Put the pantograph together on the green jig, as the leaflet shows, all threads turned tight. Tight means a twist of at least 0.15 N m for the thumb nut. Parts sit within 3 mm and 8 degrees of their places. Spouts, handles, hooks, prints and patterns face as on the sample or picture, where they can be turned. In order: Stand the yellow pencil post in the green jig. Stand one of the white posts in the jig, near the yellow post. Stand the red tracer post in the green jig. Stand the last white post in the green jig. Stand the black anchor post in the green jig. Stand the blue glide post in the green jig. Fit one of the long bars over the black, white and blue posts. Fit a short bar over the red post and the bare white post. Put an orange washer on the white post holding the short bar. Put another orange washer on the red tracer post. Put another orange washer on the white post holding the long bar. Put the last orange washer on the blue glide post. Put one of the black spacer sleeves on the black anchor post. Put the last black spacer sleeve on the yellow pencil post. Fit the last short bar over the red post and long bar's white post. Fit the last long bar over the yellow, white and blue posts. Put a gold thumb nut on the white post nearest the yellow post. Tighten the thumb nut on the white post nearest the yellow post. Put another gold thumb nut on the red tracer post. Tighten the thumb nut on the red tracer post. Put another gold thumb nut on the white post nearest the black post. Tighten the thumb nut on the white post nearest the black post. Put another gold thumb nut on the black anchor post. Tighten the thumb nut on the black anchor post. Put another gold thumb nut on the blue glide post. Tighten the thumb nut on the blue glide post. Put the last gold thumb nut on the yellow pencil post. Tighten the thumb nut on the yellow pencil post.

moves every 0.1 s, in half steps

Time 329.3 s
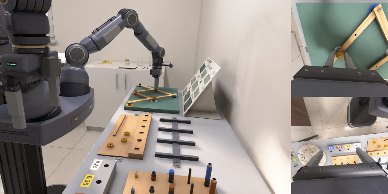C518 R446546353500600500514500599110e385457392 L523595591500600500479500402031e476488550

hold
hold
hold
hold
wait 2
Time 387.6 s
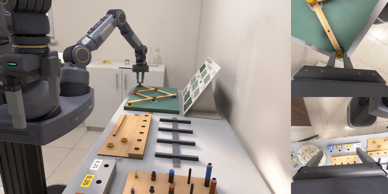C518 R446546353500600500514500599110e385457392 L494595619500600500401500484024e457488570

L498498498500606500500
L498498498500606500500
L498498498498606500500
L496498498498604500500
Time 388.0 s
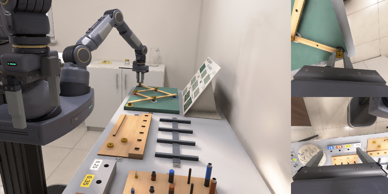C518 R446546353500600500514500599110e385457392 L495595619500600500414500551024e453488573

L496498498500604500500
L496498498500606500500
L498498498500606500500
L498498498500606500500
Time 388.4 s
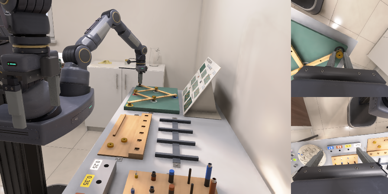C518 R446546353500600500514500599110e385457392 L495595619500600500486500599024e449489576

L498498498500604500500
L496498498500606500500e478510519
L496498500500604500500
L496498500500604500500
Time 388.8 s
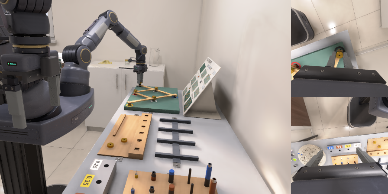C518 R446546353500600500514500599110e385457392 L495595619500600500560500580024e444491580

L498498500500606500500
L498498498500604500500
L498498498502604500500
L498498498502602500500
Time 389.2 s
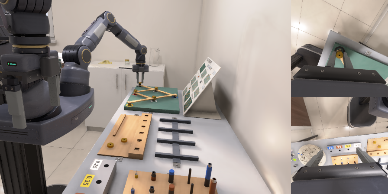C518 R446546353500600500514500599110e385457392 L494595619500600500599500512024e441493582

L498498500500586500500
L498498500500568500510
L498498500500538500508
L498498500500512500500
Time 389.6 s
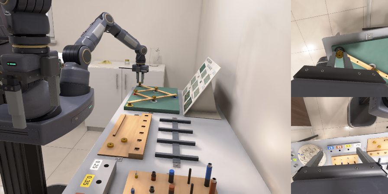C518 R446546353500600500514500599110e385457392 L494595619500600500593500462024e439494584

hold
hold
L498498498
L498498498500496500500
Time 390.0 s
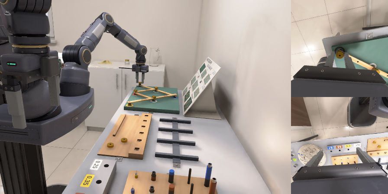C518 R446546353500600500514500599110e385457392 L494595619500600500592500462032e439494584

L498498498500474500500
L500498498500446500500
L500498500500420500500
L500498500500404500500e512494492
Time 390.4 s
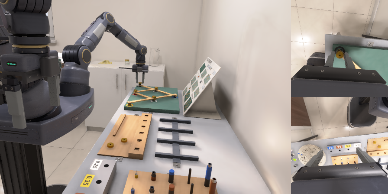C518 R446546353500600500514500599110e385457392 L494595619500600500599500489032e441493583

L498498498500396500500
L498498498500396500500
L498498498500396500500
L498498500500394500500
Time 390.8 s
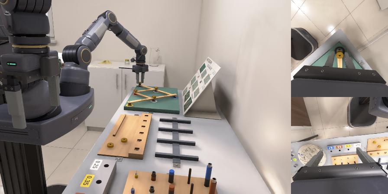C518 R446546353500600500514500599110e385457392 L494595619500600500572500569032e444491580

L498498500500394500500
L498498500500398500500
L498498498500396500500
L498498498500396500500
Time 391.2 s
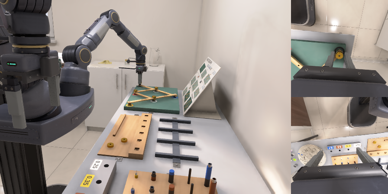C518 R446546353500600500514500599110e385457392 L494595619500600500502500600032e448489577

L500498498500394500500
L500498500500392500500
L498498500500392500500e514498488
L498498498500396500500
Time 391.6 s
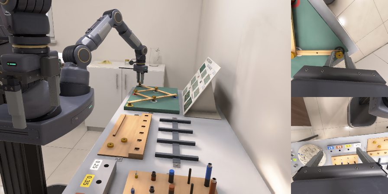C518 R446546353500600500514500599110e385457392 L494595619500600500430500571032e452489574

L498498498500394500500
L498498498500396500500
L498498500500396500500
L498498500500394500500
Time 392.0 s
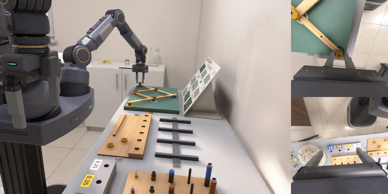C518 R446546353500600500514500599110e385457392 L494595619500600500400500499032e457488571

L498498498500396500500
L498498498500394500500
L498498498500394500500
L498498500500396500500
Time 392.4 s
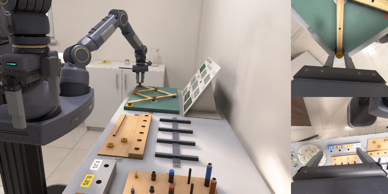C518 R446546353500600500514500599110e385457392 L494595619500600500431500428032e461488567

L498498500500396500500
L498498500502400500500
L498500498502412500500e512500490
L498500498500434500500
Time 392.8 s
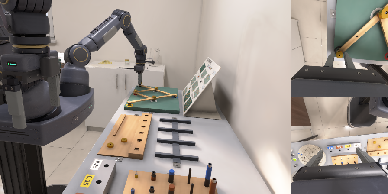C518 R446546353500600500514500599110e385457392 L494595619500600500489500401032e465489564

L498498500500462498500
hold
L498498500500498500500
L498498500500500500469
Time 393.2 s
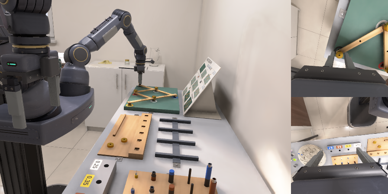C518 R446546353500600500514500599110e385457392 L494595619500600500513500401032e466489564

hold
hold
hold
hold
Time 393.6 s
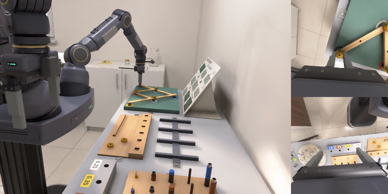C518 R446546353500600500514500599110e385457392 L494595619500600500513500401024e466489564

hold
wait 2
L498498498500526500500
L498498498500556500500
L498498498500580500500
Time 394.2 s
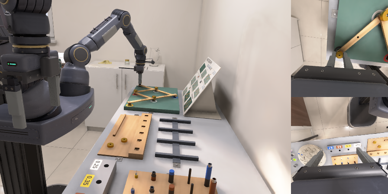C518 R446546353500600500514500599110e385457392 L494595619500600500486500401024e465489565

L498498498500596500500
L498498498500604500500
L498498498500608500500
L498498498498606500500
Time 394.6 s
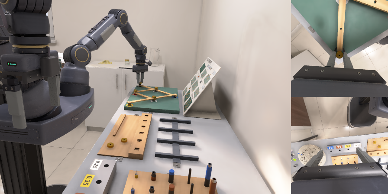C518 R446546353500600500514500599110e385457392 L494595619500600501420501440024e460488568

L498498498498602500500
L498498498500606500500
L498498498500606500500
L498498498500604500500
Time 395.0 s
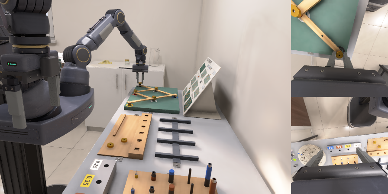C518 R446546353500600500514500599110e385457392 L495595619500600500401500514024e456488571

L498498498500606500500
L498498498500606500500
L496498498500602500500
L496498498500604500500
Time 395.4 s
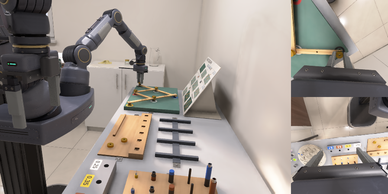C518 R446546353500600500514500599110e385457392 L495595619501600500442500581024e452488574

L496498498500606502500
L498498498500604502500
L498498500500606500500e476510519
L496498500500604500500
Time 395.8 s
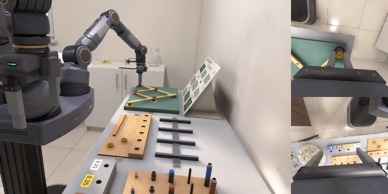C518 R446546353500600500514500599110e385457392 L495595619500600500518500598024e447490578

L496498500500604500500
L498498500500604500500
L498498498500604500500
L498498498502606500500
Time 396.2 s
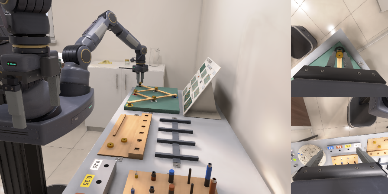C518 R446546353500600500514500599110e385457392 L494595619500600500582500557024e443491581

L498498498500604500500
L498498500500606500500
L498498500500604500500
L498498500500586500500
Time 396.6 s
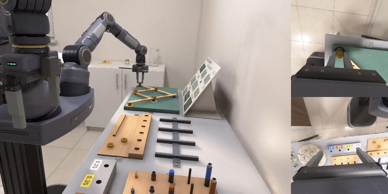C518 R446546353500600500514500599110e385457392 L494595619500600500600500491024e440494583

L498498500500564500510
L498498498500538500508
hold
hold
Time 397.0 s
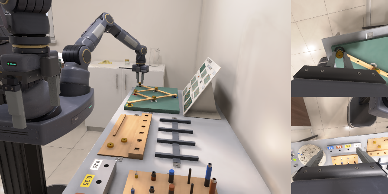C518 R446546353500600500514500599110e385457392 L494595619500600500592500461031e439494584

hold
hold
L498498500500496500500
L498498500502474500500
L498498498502446500500
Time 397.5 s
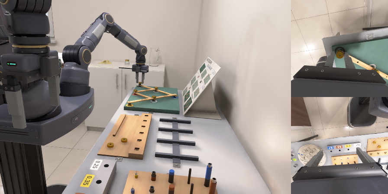C518 R446546353500600500514500599110e385457392 L494595619500600500593500464032e439494584

L498498498500420500500e508494494
L500498500500404498500
L500498500500398498500
L498498498500396500500
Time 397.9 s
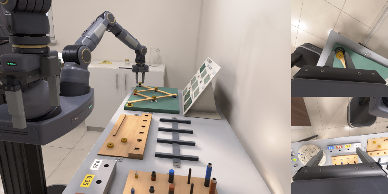C518 R446546353500600500514500599110e385457392 L494596619500600500594500535032e442492582

L498498498500394500500
L500498500500394500500
L498498500500396500500
L498498500500394500500
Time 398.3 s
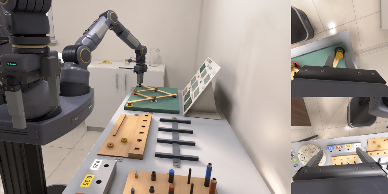C518 R446546353500600500514500599110e385457392 L494596619500600500550500587032e446490579

L498498498500394500500
L500496498500396500500
L498498498500398500500
L498498500500396500500e512498490
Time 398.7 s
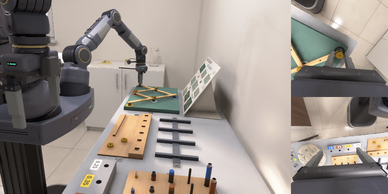C518 R446546353500600500514500599110e385457392 L494595619500600500463500593032e451489575

L498498500500396500500
L498498500500396500500
L498498498500396498500
L498498498500394498500
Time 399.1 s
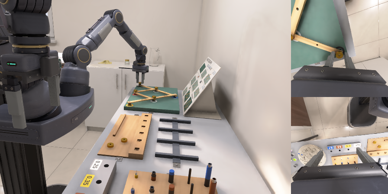C518 R446546353500600500514500599110e385457392 L494596619500600500408500540032e454488573

L498498498500394500500
L500498500500396500500
L498498500500396500500
L498498500500396500500
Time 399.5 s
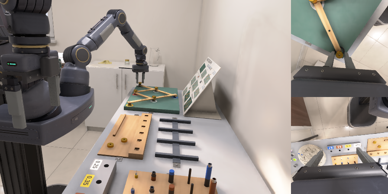C518 R446546353500600500514500599110e385457392 L494595619500600500408500462032e459488569

L498500498500396500500
L498500498500396500500
L498498498500396500500
L498496500500398500500
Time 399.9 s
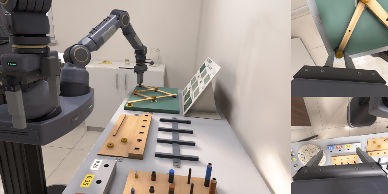C518 R446546353500600500514500599110e385457392 L494596619500600500462500407032e464489565

L498498500500412500500
L498500500500434500500e508502494
L498498498500464500500
hold
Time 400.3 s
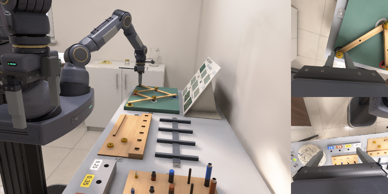C518 R446546353500600500514500599110e385457392 L494595619500600500512500401032e466489564

L498498500502498498500
L498498500502500498469
L498498500500500500500
hold
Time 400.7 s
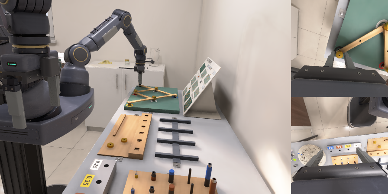C518 R446546353500600500514500599110e385457392 L494595619500600500512500401032e466489564

hold
hold
hold
hold
hold
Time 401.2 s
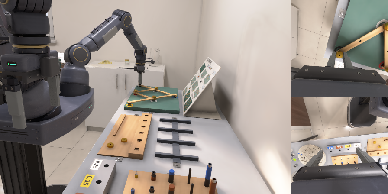C518 R446546353500600500514500599110e385457392 L494595619500600500513500401024e466489564

L498498498500526500500
L498498498500552500500
L498498498500576500500
L498498498500592500500
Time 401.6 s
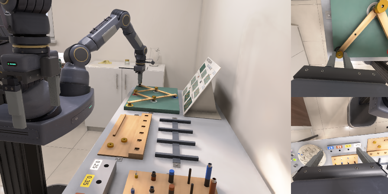C518 R446546353500600500514500599110e385457392 L494595619500600500469500405024e464489565

L498498498500598500500
L498498498498596500500
L498498498498600500500
L498498498500600500500
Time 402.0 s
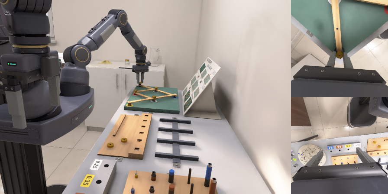C518 R446546353500600500514500599110e385457392 L494596619500600500413500451024e460488568

L498498498500598500500
L498498498500600500500
L498498498498600500500
L498498498498598500500
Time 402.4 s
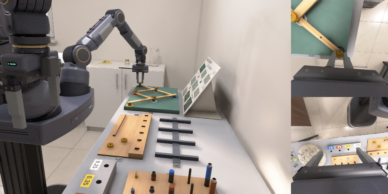C518 R446546353500600500514500599110e385457392 L495596619500600500403500523024e456488571

L498498498500598500500
L498498498500600500500
L498498498500602500500e476506519
L496498498500598500500
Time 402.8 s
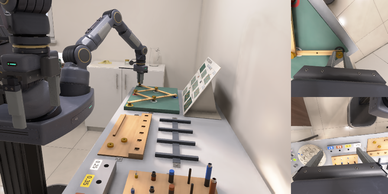C518 R446546353500600500514500599110e385457392 L495596619500600500444500583024e451489575

L496498498500598500500
L496498498500598500500
L496498498500598500500
L496500498500600500500
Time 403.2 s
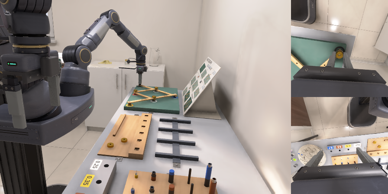C518 R446546353500600500514500599110e385457392 L495596619500600500516500599024e447490578

L496500500500600500500
L496500500500596500500
L496498500500584500500
L496498500500570500500
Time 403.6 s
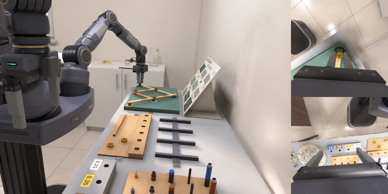C518 R446546353500600500514500599110e385457392 L495596619500600500573500568024e444491580

L496500500500566500500
L498500500502562500500
L498500500502546500500
L498498498500530500500
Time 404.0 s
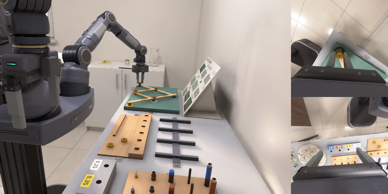C518 R446546353500600500514500599110e385457392 L494596620500600500594500535024e442492581

L498498498500524500500
L498498498500522500500
L498498498500522500500
L498498498500522500500
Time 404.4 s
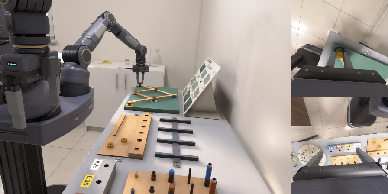C518 R446546353500600500514500599110e385457392 L495596619500600500598500519024e441493582

L498498498500522500500
L496500500500520500500
L496500500500520500500
L498498498500522500500
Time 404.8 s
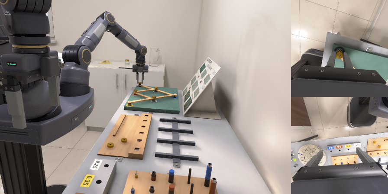C518 R446546353500600500514500599110e385457392 L495596619500600500600500503024e441493583

L498498498500522500500
L498498498500524500500
L498500500500538500500e490510510
L498500500500550500500
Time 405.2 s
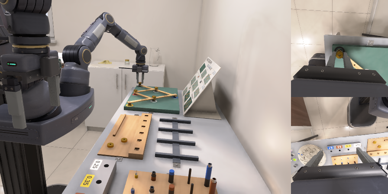C518 R446546353500600500514500599110e385457392 L494596619500600500598500480024e439494584

L498498500500500500500
hold
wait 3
L498498498500500500510
hold
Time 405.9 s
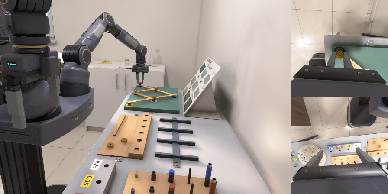C518 R446546353500600500514500599110e385457392 L494596619500600500599500484024e439494584

hold
hold
hold
hold
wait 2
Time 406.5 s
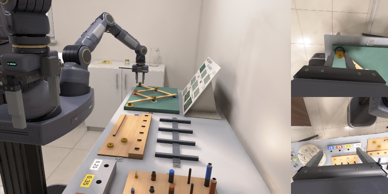C518 R446546353500600500514500599110e385457392 L494596619500600500599500484034e439494584

L498482498500498500500
L498466490500494500503
L497460458500488500500
L494466424500482500500
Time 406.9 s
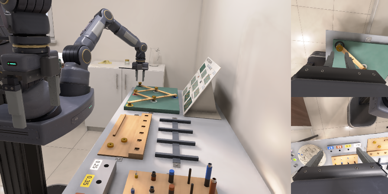C518 R446546353500600500514500599110e385457392 L494590615500600500599500489034e438489581

L492478402500478500500
L493490390500476500500
L493498388500476500500
L493498388500476500500
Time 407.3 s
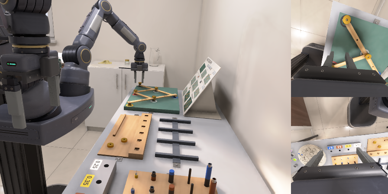C518 R446546353500600500514500599110e385457392 L493588589500600500600500509037e438478571

L492498392500476500500
L492498392500476500500
L493500390498474500500
L493500388498474500500
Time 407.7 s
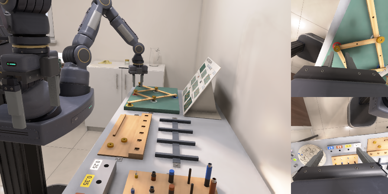C518 R446546353500600500514500599110e385457392 L491588565500600500596500527037e439471563

L492498392498474500500
L493498390500472500500
L493500390500472500500
L493500390498472500500e524498481
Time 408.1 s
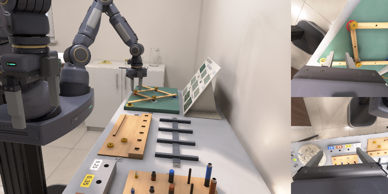C518 R446546353500600500514500599110e385457392 L490588541500600501589499546037e443468556

L493500388498472500500
L493500390498472500500
L493500388500472500500
L493500390500472500500
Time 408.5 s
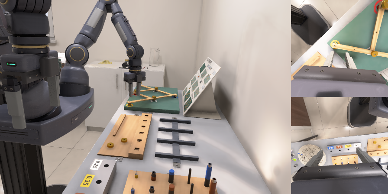C518 R446546353500600500514500599110e385457392 L489588517500600501578499563037e451468550

L492498392498472500500
L493498388498470500500
L493500390498470500500
L493500390498472500500
